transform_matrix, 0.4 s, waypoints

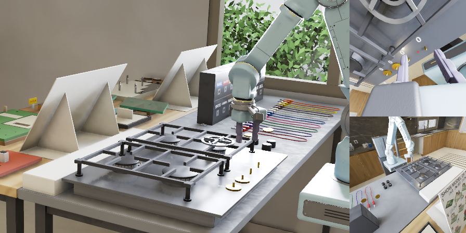R 386 143 135, 1 0 -100, -50 -87 0, 50. Base. Camera -160 1706 585, 43 -87 -23, -89 -45 5
matrix: 0.869 -0.495 0.006 0.386 -0.495 -0.869 -0.004 0.143 0.008 0.001 -1.000 0.135; gripper: 0.050
base: 0.000 0.000 0.000

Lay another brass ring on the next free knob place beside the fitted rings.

matrix: 0.869 -0.495 -0.003 0.429 -0.495 -0.869 -0.004 0.004 0.000 0.005 -1.000 0.135
